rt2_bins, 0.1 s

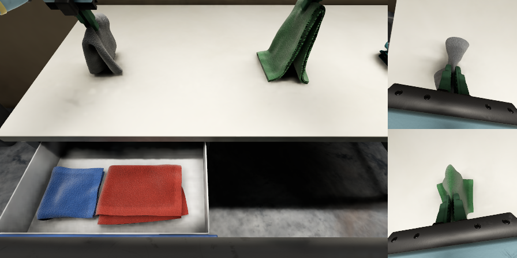R 752 -301 989, 37 1 -93, 0 -100 -1, 8. L 748 289 937, 37 0 -93, 0 -100 0, 8. Base. Head 0 56. Camera 214 0 1201, 56 0 -83, 0 -100 0

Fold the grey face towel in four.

0 124 128 138 128 128 128 246 124 128 132 128 128 128 254 128 128 128 128 128
